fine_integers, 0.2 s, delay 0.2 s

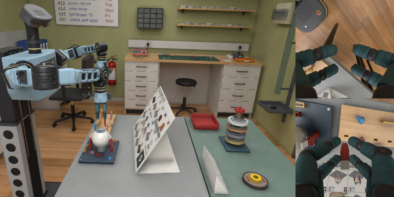R 431 -136 136, 0 1 -100, -17 99 1, 11, tips 19 -14 131, 19 13 131, -19 15 132, -19 -15 132. L 335 344 202, 0 0 -100, 64 77 0, 20, tips 19 18 109, 19 -18 109, -19 -18 109, -19 18 109. Base. Camera 684 -1223 638, -1 94 -34, 100 3 3
43061,-13550,13592,-2689,31280,93,1089,1854,-1369,13111,1857,1341,13097,-1857,1497,13184,-1857,-1486,13184,33513,34351,20166,-10661,-29530,-46,1994,1860,1839,10901,1857,-1775,10878,-1857,-1793,10899,-1857,1793,10903,0,0,0

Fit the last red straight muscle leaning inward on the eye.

43044,-22284,20814,-10686,29461,259,1138,1854,-1389,13118,1857,1375,13109,-1857,1009,12989,-1857,-994,12990,33510,34329,20174,-10657,-29519,-63,2004,1860,1781,10877,1857,-1747,10869,-1857,-1779,10869,-1857,1739,10874,25,-25,-1
